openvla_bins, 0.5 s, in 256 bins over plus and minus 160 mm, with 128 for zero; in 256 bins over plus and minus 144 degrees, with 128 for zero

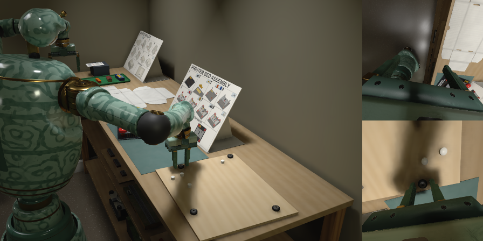R -1 163 1328, -1 91 41, -93 15 -34, 36. L -565 -249 1720, -1 91 41, 94 -13 31, 110. Base. Camera 720, 1 -91 -41

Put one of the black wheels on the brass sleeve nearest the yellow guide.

128 131 129 128 128 128 83 128 128 128 128 128 128 255 128 128 128
